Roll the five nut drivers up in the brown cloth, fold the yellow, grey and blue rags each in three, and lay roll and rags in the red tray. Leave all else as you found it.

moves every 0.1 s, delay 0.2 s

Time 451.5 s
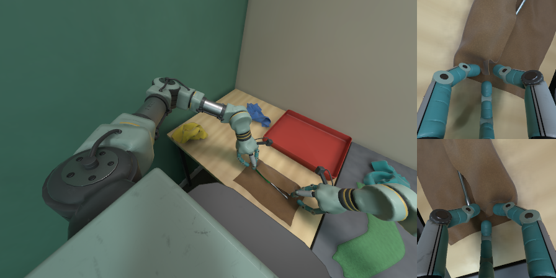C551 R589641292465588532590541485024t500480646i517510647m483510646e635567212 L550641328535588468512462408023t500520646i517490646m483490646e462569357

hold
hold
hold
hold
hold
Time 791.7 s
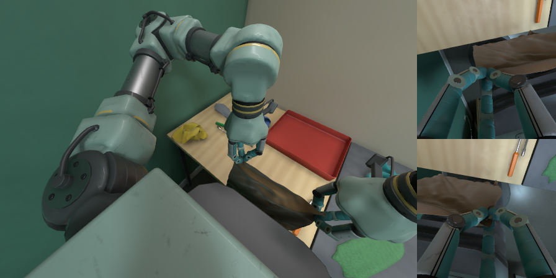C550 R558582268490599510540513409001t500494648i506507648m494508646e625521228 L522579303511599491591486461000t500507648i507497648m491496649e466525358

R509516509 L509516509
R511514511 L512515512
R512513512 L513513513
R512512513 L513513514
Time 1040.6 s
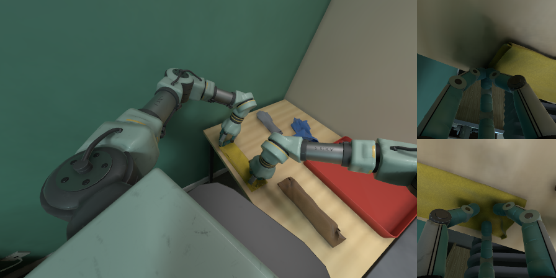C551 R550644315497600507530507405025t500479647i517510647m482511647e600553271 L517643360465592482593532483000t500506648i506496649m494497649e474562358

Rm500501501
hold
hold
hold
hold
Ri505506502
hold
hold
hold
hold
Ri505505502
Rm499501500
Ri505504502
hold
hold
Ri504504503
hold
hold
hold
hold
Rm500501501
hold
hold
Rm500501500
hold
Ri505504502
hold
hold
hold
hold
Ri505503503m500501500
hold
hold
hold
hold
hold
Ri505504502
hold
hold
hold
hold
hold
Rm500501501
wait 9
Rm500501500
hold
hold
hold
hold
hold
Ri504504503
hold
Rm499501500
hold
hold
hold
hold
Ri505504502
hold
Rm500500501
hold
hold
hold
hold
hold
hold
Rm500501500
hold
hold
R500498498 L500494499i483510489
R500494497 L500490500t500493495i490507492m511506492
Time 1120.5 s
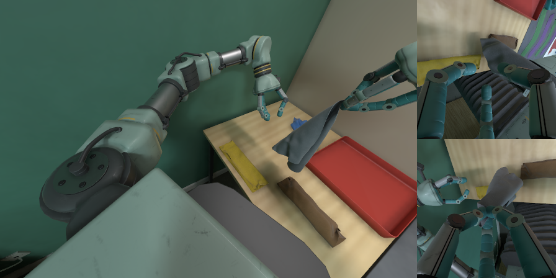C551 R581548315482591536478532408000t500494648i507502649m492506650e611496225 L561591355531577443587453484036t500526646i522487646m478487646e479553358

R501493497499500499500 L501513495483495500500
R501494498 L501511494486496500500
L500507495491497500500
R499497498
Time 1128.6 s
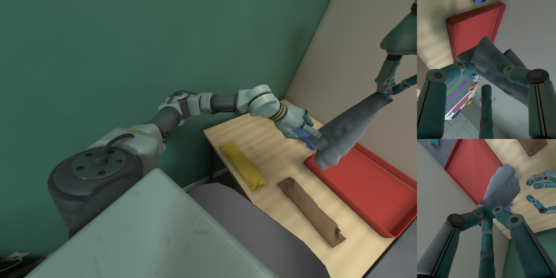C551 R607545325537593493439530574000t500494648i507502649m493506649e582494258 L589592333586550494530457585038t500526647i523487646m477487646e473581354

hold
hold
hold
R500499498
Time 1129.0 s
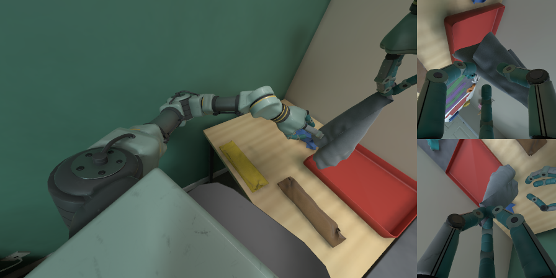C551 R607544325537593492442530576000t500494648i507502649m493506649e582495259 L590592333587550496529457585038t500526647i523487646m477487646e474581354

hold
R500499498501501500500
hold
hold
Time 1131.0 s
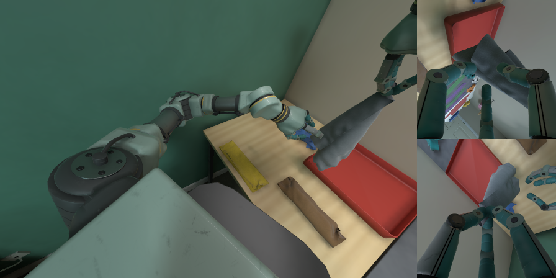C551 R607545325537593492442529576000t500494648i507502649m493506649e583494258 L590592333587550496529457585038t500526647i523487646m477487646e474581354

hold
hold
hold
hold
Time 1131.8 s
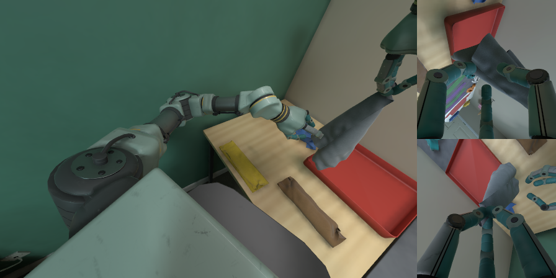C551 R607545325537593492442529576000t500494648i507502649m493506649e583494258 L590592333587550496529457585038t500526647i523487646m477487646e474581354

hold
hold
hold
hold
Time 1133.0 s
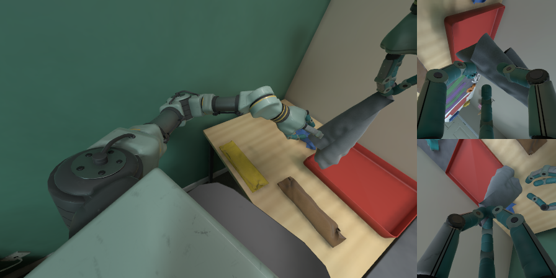C551 R607545325537593492442529576000t500494648i507502649m493506649e583494258 L590592333587550496529457585038t500526647i523487646m477487646e474581354

hold
hold
hold
hold
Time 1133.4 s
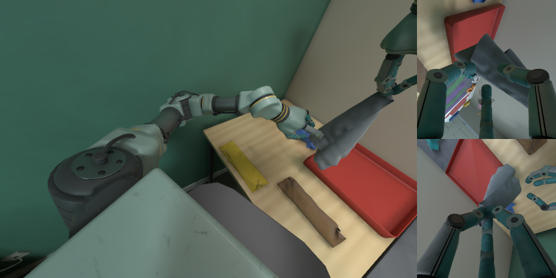C551 R607545325537593492442529576000t500494648i507502649m493506649e583494258 L590592333587550496529457585038t500526647i523487646m477487646e474581354

hold
hold
hold
hold
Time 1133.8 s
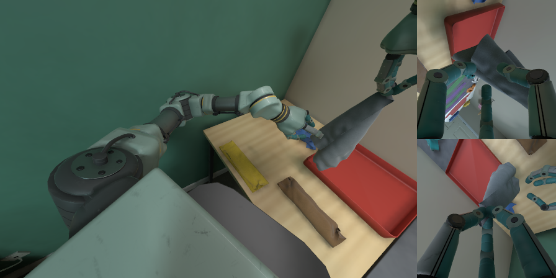C551 R607545325537593492442529576000t500494648i507502649m493506649e583494258 L590592333587550496529457585038t500526647i523487646m477487646e474581354

hold
hold
hold
R499499497500497500500 L496497500500501500500t500497500i498501500m502501500
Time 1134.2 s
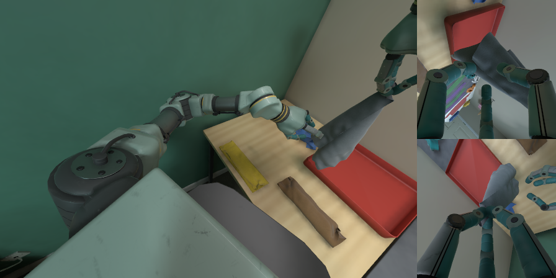C551 R607545325537593492442529576000t500494648i507502649m493506649e583494258 L590592333587550496529457585038t500526647i523487646m477487646e474581354

R498499496500494500500 L492495502500503500500t500497499i497501499m503501499
R497498495500491500500 L488494505500505500500t500494498i492504498m507504498
R496498494500490500500 L486493505500506500500t500499500i499500500m501500500
R495498494500490500500 L485493506500506500500t500496499i496502499m504503499
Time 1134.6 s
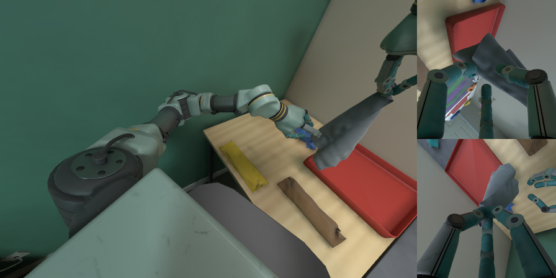C551 R607545324537593493439529574000t500494648i507502649m493506649e583494257 L588592334586550494531457585033t500524646i522488646m479487646e472581354

R496499494500490500500 L485493505500507500500t500502501i502499501m497499501
R496499495500490500500 L486493506500507500500i502499501m498499501
R496499495500489500500 L486493505500507500500
R496498495500488501500 L486493506500507500500
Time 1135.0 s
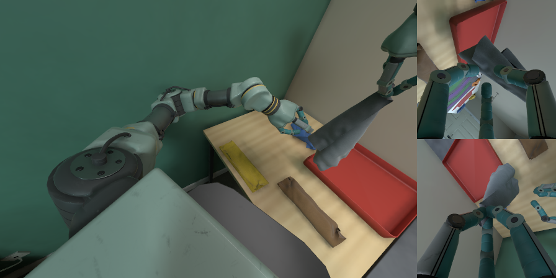C551 R606544323538593498430530565000t500494648i507502649m493506649e585492254 L583590336586550487537457582028t500522646i519489645m481489645e467578356

R495498494500487501500 L486493505500507500500
R494498493500487500500 L487493505500507500500
R493499493500486500500 L489492504501507500500
R493499493500485500500 L492493504501507500500
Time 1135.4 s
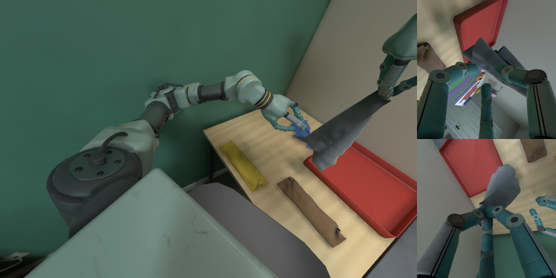C551 R604544322537593503421529554000t500494648i507502649m493506649e588490250 L578588339584550480544457579032t500524646i521488646m479488646e461576356

R493499493500485500500 L495493504500507500500
R493499492500485500500 L497494503500507500500
R493499492500485500500 L497494503500507500500
R492499492500485501500 L497495502500507500500
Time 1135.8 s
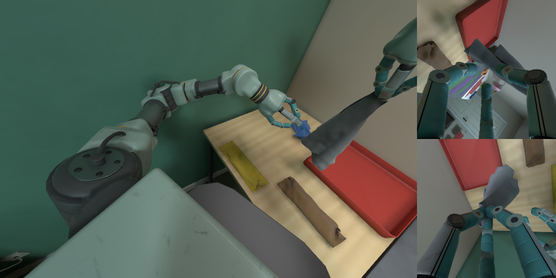C551 R601544321536593510413530538000t500494648i507502649m493506649e591489245 L575585341582550473551457574032t500524646i521488646m479488646e459574357

R492498493500485501500 L497495503500506500500
R492499493500485501500 L498494503500506500500
R493499493500485500500 L498493503500506500500
R493499493500486500500 L498494502500506500500
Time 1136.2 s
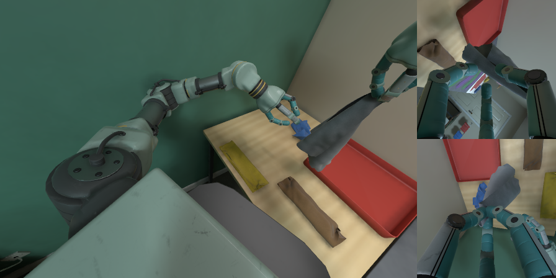C551 R598544319533593516407529521000t500494648i507502649m493506649e595488240 L574584342580550466557457570032t500524646i521488646m479488646e459573357

R495499494500489500500 L498495501500505500500
R496499495500493500500
L499498499500502500500
hold
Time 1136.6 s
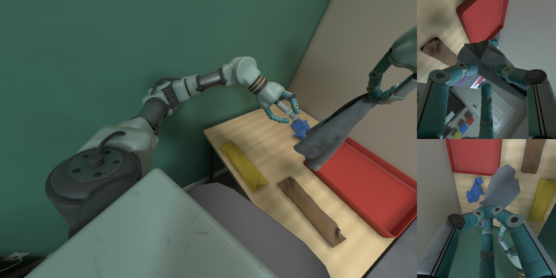C551 R596544317530593522405530506000t500494648i507502649m493506649e597488236 L573582343577550460562457566032t500524646i521488646m479488646e460572358

hold
hold
hold
hold
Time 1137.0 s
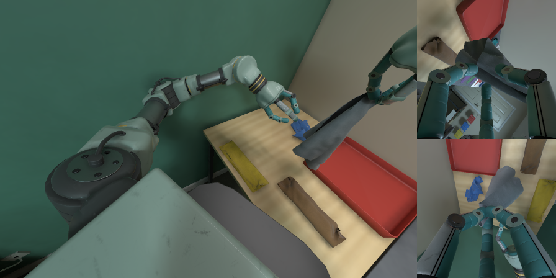C551 R596544317530593522405530504000t500494648i507502649m493506649e598488236 L573582343577549459562457565032t500524646i521488646m479488646e460572358

hold
hold
L501499499
hold
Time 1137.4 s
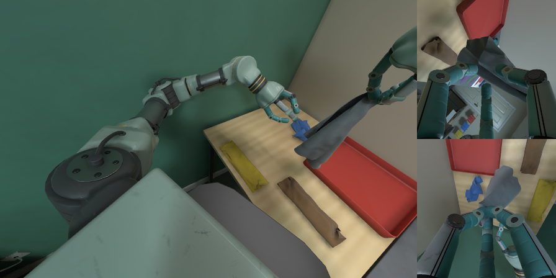C551 R596544317530593522405530505000t500494648i507502649m493506649e598488236 L573582343577549459562457565032t500524646i521488646m479488646e460572358

hold
hold
hold
hold
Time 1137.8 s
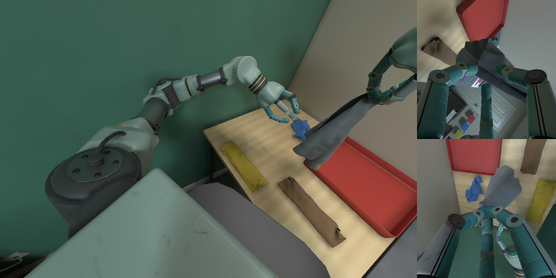C551 R596544317530593522405530505000t500494648i507502649m493506649e598488236 L573583343577549459562457565032t500524646i521488646m479488646e461572358

hold
hold
hold
hold
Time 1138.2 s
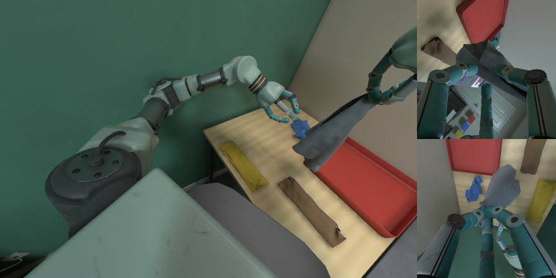C551 R596544317530593522405530505000t500494648i507502649m493506649e598488236 L573582343577549459562457565032t500524646i521488646m479488646e461572358

hold
hold
hold
hold
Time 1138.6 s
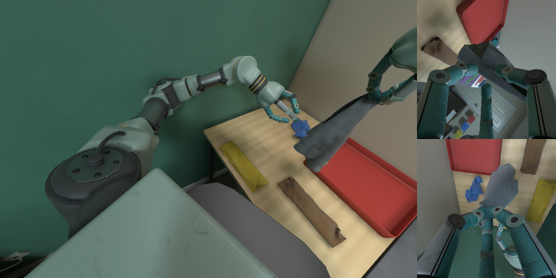C551 R596544317530593522405530505000t500494648i507502649m493506649e598488236 L573582343577549459562457565032t500524646i521488646m479488646e461572358

hold
hold
hold
hold
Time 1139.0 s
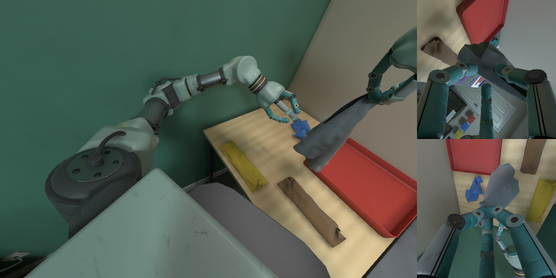C551 R596544317530593522405530505000t500494648i507502649m493506649e598488236 L573582343577549459562457565032t500524646i521488646m479488646e461572358

hold
hold
hold
hold
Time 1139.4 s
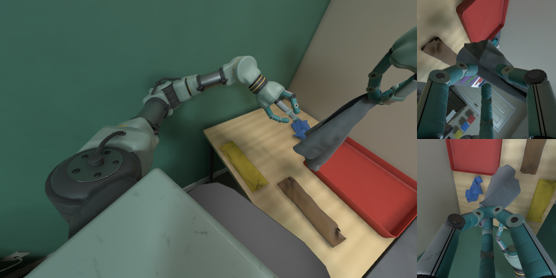C551 R596544317530593522405530505000t500494648i507502649m493506649e598488236 L573582343577549459562457565032t500524646i521488646m479488646e461572358

hold
hold
hold
hold
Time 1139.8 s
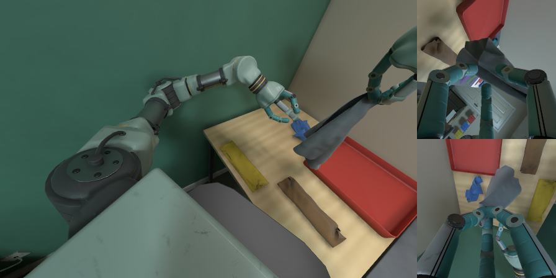C551 R596544317530593522405530505000t500494648i507502649m493506649e598488236 L573582343577549459562457565032t500524646i521488646m479488646e461572358

hold
hold
hold
hold
hold
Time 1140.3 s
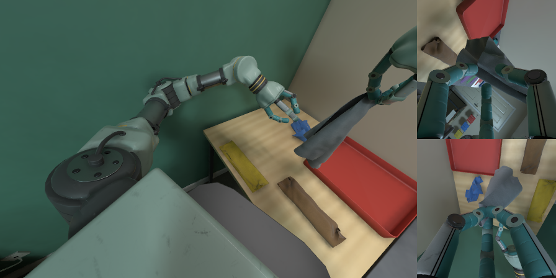C551 R596544317530593522405530505000t500494648i507502649m493506649e598488236 L573582343577549459562457565032t500524646i521488646m479488646e461572358

hold
hold
hold
hold
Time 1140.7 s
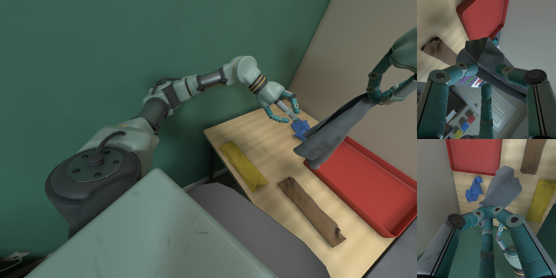C551 R596544317530593522405530505000t500494648i507502649m493506649e598488236 L573582343577549459562457565032t500524646i521488646m479488646e461572358

hold
hold
hold
hold
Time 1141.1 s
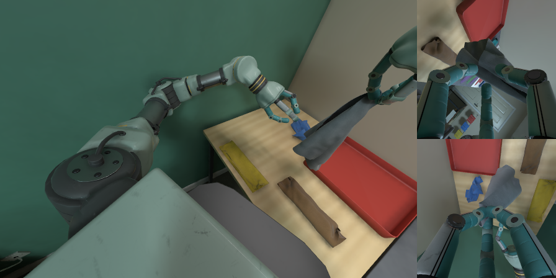C551 R596544317530593522405530505000t500494648i507502649m493506649e598488236 L573582343577549459562457565032t500524646i521488646m479488646e461572358

hold
hold
hold
hold
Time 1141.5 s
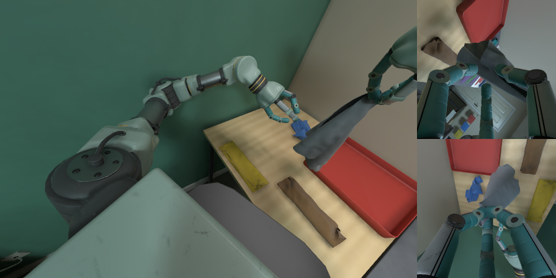C551 R596544317530593522405530505000t500494648i507502649m493506649e598488236 L573582343577549459562457565032t500524646i521488646m479488646e461572358

hold
R499498498501497500500 L497502499498500496500t500504500i503498500m497499500
R499498498501495500500 L494505499496502492500t500508500i507496500m493496500
R498497498501493500500 L490509499494503488500
R497497498500492500500 L489509499492504486500
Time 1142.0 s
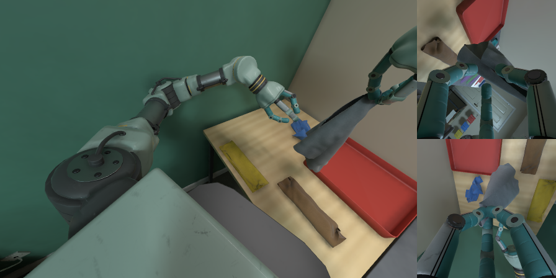C551 R596544317530593522405530504000t500494648i507502649m493506649e598488236 L573582343577548459562456565033t500524646i521488646m479488646e460573357

R497497498500491500500 L489510500491503485500
R497497498500490500500 L490511500491504484500
R498497498501490500500 L491511499491504484500
R498496497501491500500 L494511496491504484500
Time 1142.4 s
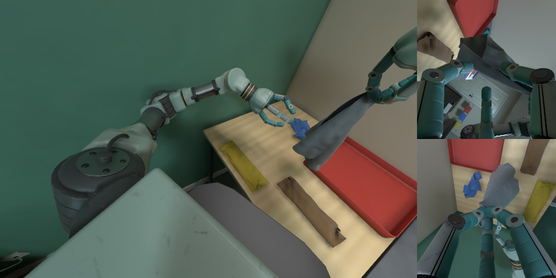C551 R595544317527593525405530495000t500494648i507502649m493506649e600489234 L570586343582532452557453567047t500531646i527484646m472484646e455583354

R498497497500491500500 L497510495490503485500
R497497497500491500500 L501510493490503485500
R497497498500490500500 L503509492490504485500
R497497498500490501500 L506509491490504485500
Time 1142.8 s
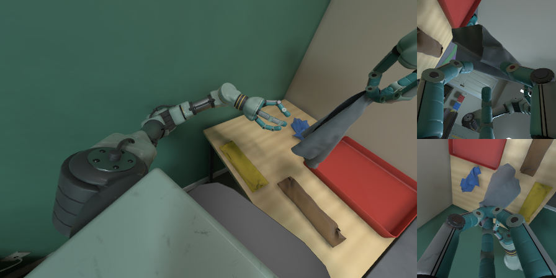C551 R594543317524593529406530484000t500494648i507502649m493506649e601489232 L567590343584510446551450570048t500532646i528484646m472484646e453596348

R498497498500490501500 L507509490490504485500
R498497497500491500500 L507509490490503486500
R498497497501492500500 L506508491491503487500
R497497498500493500500 L505506492493502489500
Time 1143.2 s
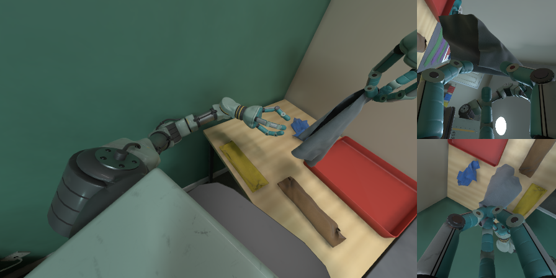C551 R593542317520593531408529472000t500494648i507502649m493506649e603490231 L569593340581487442545451574048t500532646i528484646m472484646e459607341

R498497498500495500500 L503503494495502493500
R499498499 L502501496
hold
hold
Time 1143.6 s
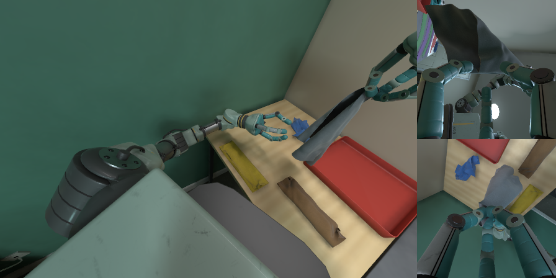C551 R592542317517593533411529464000t500494648i507502649m493506649e604491230 L570595338576470442541452578048t500532646i528484646m472484646e465614336

hold
hold
hold
hold
hold
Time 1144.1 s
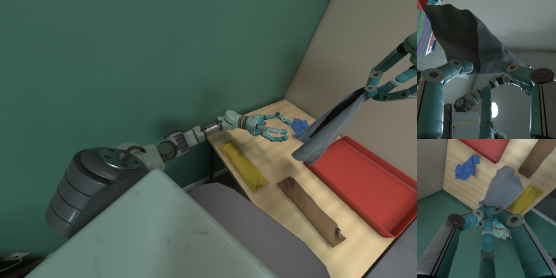C551 R592542317517593533412529463000t500494648i507502649m493506649e604491230 L571595338575469442541453578048t500532646i528484646m472484646e466614335

R499499499
hold
hold
hold
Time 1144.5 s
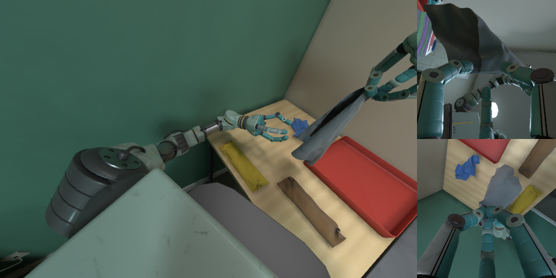C551 R592542317517593533412529463000t500494648i507502649m493506649e604491230 L571595338575470442541453578048t500532646i528484646m472484646e466614335

hold
hold
hold
hold
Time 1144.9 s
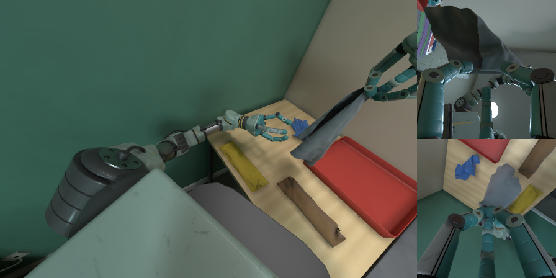C551 R592542317517593533412529463000t500494648i507502649m493506649e604491230 L571595338575470442541453578048t500532646i528484646m472484646e466614335

hold
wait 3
L502497497
L504496495
L506495492
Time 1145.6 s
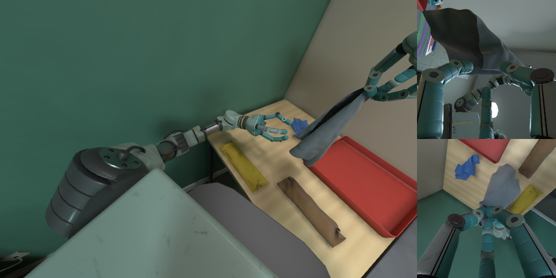C551 R592542317517593533412529463000t500494648i507502649m493506649e604491230 L571595338575470442541453578048t500532646i528484646m472484646e466614335

L507495492
L507494491
L507494491500500499500
L507494491
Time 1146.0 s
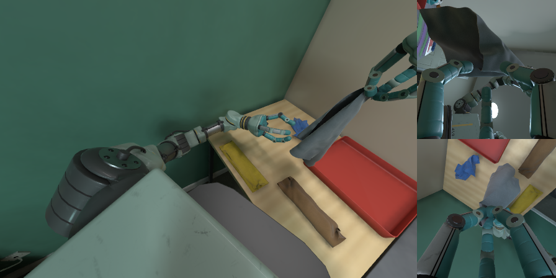C551 R592542317517593533412529463000t500494648i507502649m493506649e604491230 L573594336575470442541453578048t500532646i528484646m472484646e467614335

L507495492
L507494492
L507494492
L507493492
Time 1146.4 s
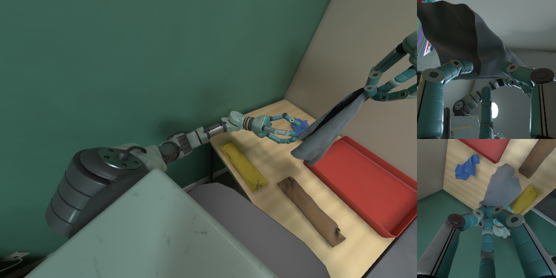C551 R592542317517593533412529463000t500494648i507502649m493506649e604491230 L575593333575469442541452578048t500532646i528484646m472484646e469615334

L507493492
L506493493
L505494493
hold
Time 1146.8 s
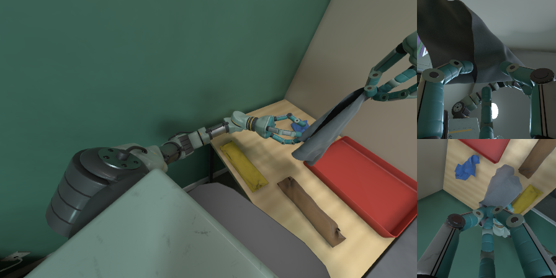C551 R592542317517593533412529463000t500494648i507502649m493506649e604491230 L578591331575469442541452578048t500532646i528484646m472484646e470615334

hold
hold
hold
hold
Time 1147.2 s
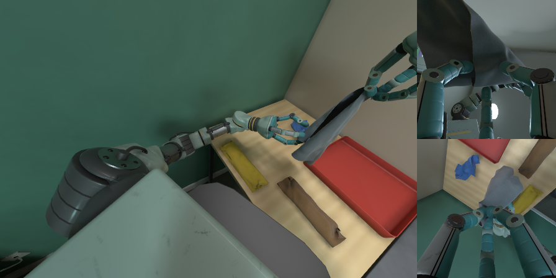C551 R592542317517593533412529463000t500494648i507502649m493506649e604491230 L579590330575469442541452578048t500532646i528484646m472484646e471615334

hold
hold
hold
hold
